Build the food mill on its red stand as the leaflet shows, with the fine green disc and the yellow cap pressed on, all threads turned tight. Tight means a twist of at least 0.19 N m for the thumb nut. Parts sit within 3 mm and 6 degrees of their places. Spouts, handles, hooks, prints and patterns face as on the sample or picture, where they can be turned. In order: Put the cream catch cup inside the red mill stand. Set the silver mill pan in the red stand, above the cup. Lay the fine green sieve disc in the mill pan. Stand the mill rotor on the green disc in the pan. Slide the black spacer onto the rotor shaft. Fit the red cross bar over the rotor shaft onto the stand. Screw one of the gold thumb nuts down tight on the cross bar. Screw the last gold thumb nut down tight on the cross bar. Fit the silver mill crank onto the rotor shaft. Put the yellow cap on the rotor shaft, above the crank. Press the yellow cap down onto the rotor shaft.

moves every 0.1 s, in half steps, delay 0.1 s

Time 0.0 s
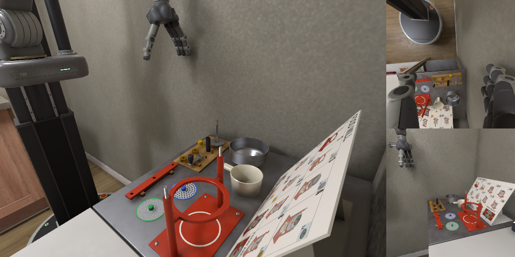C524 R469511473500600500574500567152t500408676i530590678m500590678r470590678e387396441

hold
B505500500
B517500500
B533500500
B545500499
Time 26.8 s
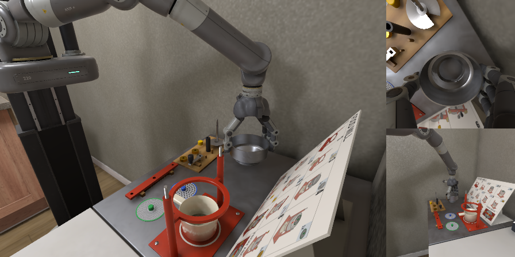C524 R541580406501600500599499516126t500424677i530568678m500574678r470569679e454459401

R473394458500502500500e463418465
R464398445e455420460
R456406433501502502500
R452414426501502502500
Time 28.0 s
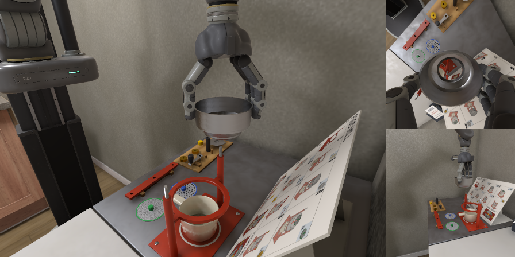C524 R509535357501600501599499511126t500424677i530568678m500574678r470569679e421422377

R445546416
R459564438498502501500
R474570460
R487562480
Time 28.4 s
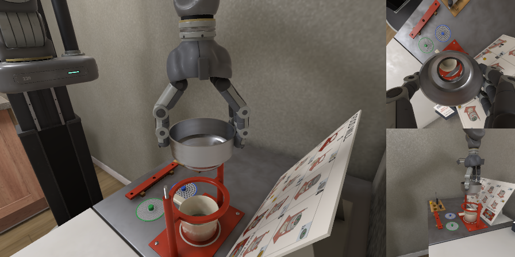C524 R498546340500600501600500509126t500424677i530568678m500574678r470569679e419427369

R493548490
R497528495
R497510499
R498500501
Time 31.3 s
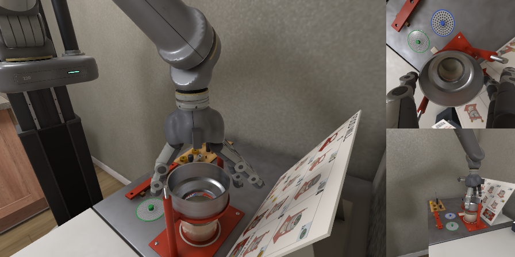C524 R496569338501600500600499508152t500409677i530621661m500590678r470624657e424438364

R500476500i500504496
R500434500
R500426500i500502498
R498462501
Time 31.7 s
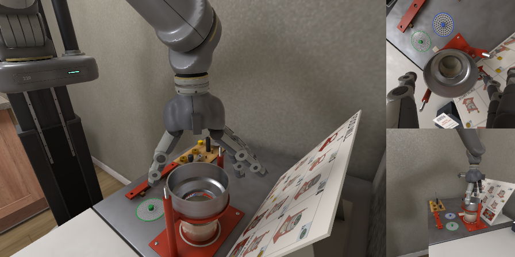C524 R496559338501600499600499508152t500408676i530624657m500590678r470625657e421431366

hold
hold
hold
R494474506500496500500t500509500m500492500
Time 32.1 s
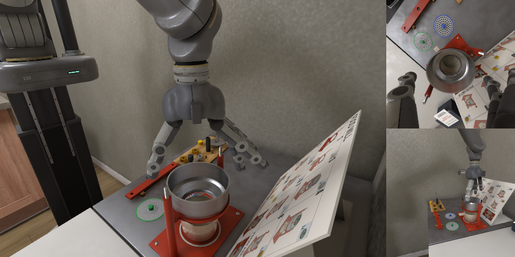C524 R496558338501600500600499508152t500407676i530625657m500590678r470625657e421431366

R489452517500492500500t500512500m500488500
R479448530500488500500t500511500m500489500
R470460546500482500500t500509499m500489499
R466476554500476500500t500508500m500489500
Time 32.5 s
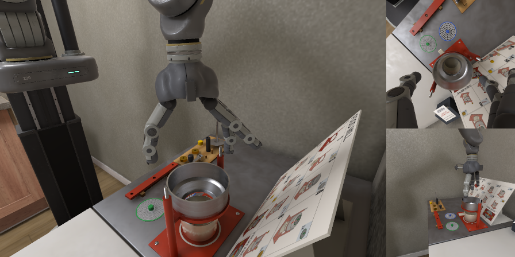C524 R492548345502600500598499518133t500420676i530625657m500576678r470625657e415422370

R464490557501474502500t500507500m500489500
R462502559501474502500t500507500m500488500
R462510559501474502500t500507500m500488500
R463516560501476502500t500507499m500488500
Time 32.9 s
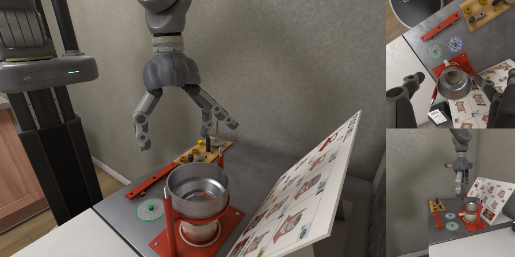C524 R484548357501600500593499537110t500429676i530625657m500562678r470625657e410415374

R463522560501476502500t500508499m500488500
R464526557500476500500t500508500m500488500
R466530554500476500500t500509500m500488495
R468538550501478502500t500509500m500488489
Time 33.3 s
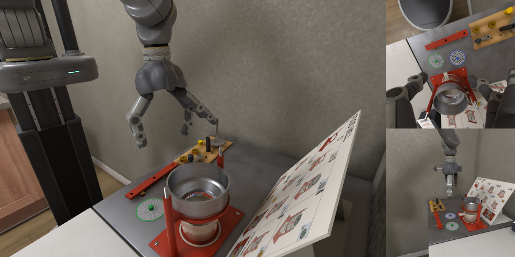C524 R476554370501600500584499554087t500437676i530625657m500547677r470625657e409412377

R471548540501482502500t500510500m500487483
R477558513500490500500t500510500m500489487
R481564486500496500500t500510499m500490492
R484566468t500511493m500491498
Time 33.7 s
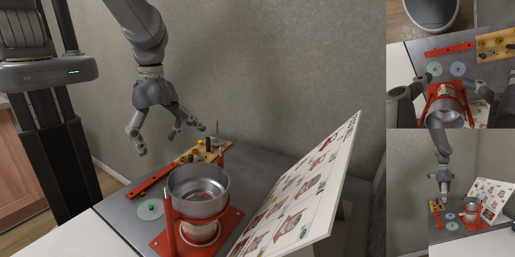C524 R471566374500600500579500561061t500448676i530625657m500532661r470625657e414416375

R485566462t500512487m500495499
R485564462t500512484m500496500
R485562462t500512487e514546467
R486560464t500509493
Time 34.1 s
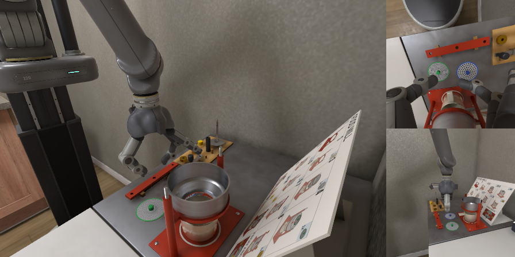C524 R468581365500600500579500561039t500464660i530625657m500526660r470625657e418426368

R485558467t500507497
R490544473t500505500
R492530481t500497503i500498502m500493497r500498502
R496516491t500503501i500499500m500501500r500499500
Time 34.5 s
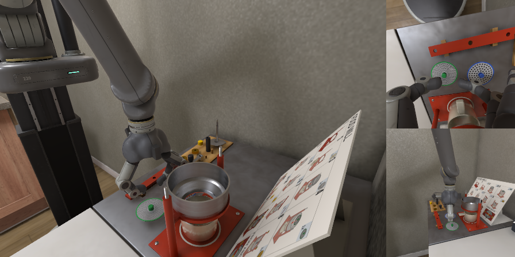C524 R465591359500600501579500561031t500470658i530625657m500524660r470625657e420434363

Ri500499500m500501500
Ri500501499r500501499
Rt500502499r500505496
Rr500505496
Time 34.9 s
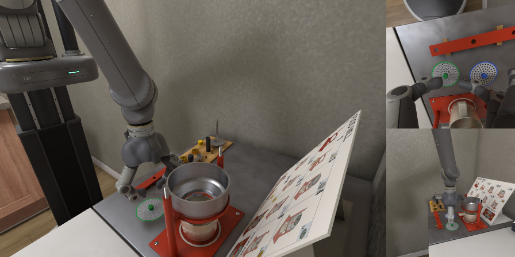C524 R465592359500600500579500561029t500472658i530625657m500525660r470622659e420434363

hold
hold
R494518487500498500500
R489538476
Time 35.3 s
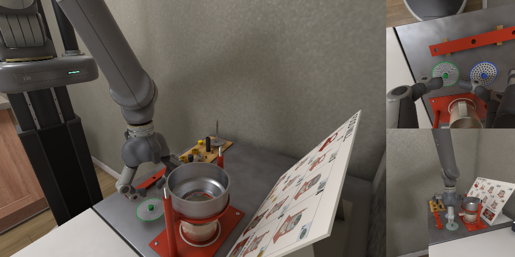C524 R465593358500600500579500562029t500472658i530625657m500525660r470624658e420435362

R490542473
R493530478498500501500
R495516489
hold
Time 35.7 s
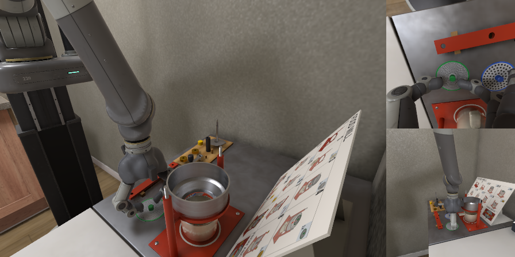C524 R463600354500600500579501562029t500472658i530625657m500525660r470623658e421441360

hold
hold
Rt500502503m500498501
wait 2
Rt500502503m500498501
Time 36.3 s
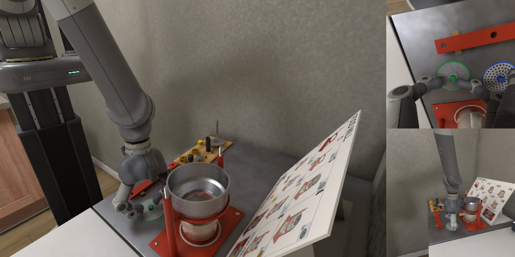C524 R463600354500600500579501562026t500474660i530625657m500523661r470623658e422441360

Rt500502503m500498501
Rt500502503m500498501
Rt500503502m500498501
Rt500504501m500498501
Rt500504501m500498501
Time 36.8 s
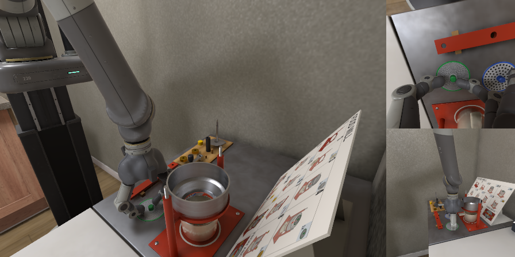C524 R463600354500600500579501562021t500476664i530625657m500521662r470623658e422441360

Rt500505500m500498501
Rt500505500m500498501
Rt500505500m500498501
Rt500505500m500498501
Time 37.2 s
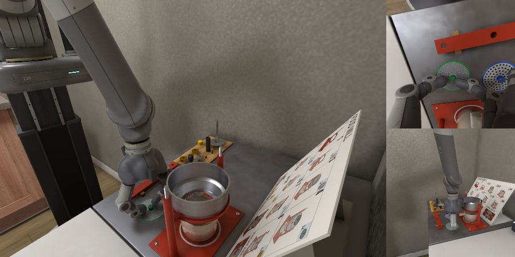C524 R463600354500600500579501562014t500481664i530625657m500519663r470623658e422441360

Rt500505500m500498501
Rt500505500m500497501
Rt500505500m500497500
Rt500505499m500497499
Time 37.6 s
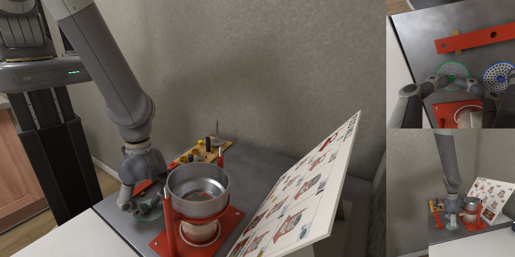C524 R463600354500600500579501562007t500487664i530625657m500517664r470623658e422441360

Rt500505499m500496499
Rt500506498
Rt500506498
Rt500507497
Rt500507497
hold
R498500501
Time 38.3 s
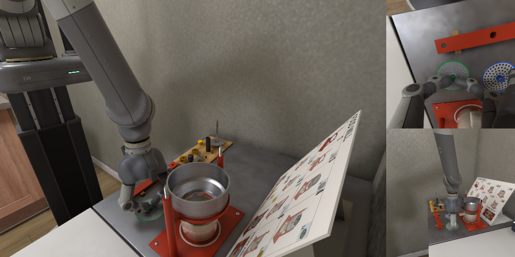C524 R463600354500600500579500562004t500491664i530625657m500519666r470623658e422441360

R498496501
R500492500
R500486500
R500482500
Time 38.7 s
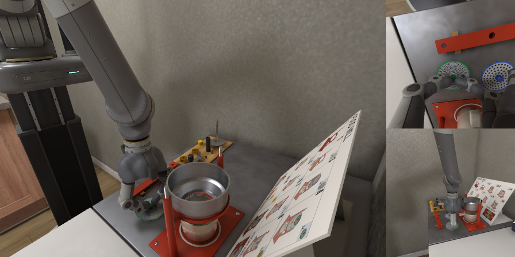C524 R463598354500600500579500562004t500492664i530625657m500519666r470623658e421440360

R500476500
R500476500
R500486500
R500494500
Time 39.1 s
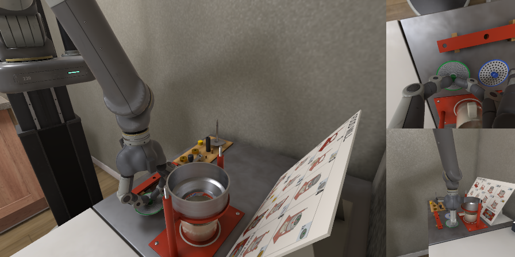C524 R463594354500600499579501562004t500492664i530625657m500519666r470623658e419436361

hold
R500500500
hold
hold
R502478499
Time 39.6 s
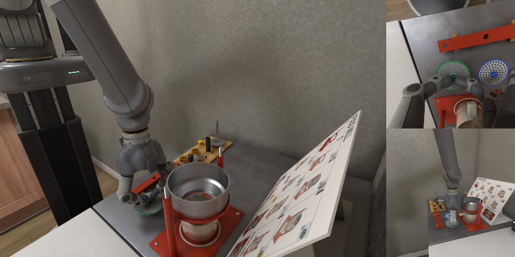C524 R463594354500600500579501562004t500492664i530625657m500519666r470623658e419436361

R503452498
R505426497500502500500
R507410496500506500500
R513400494501508502500
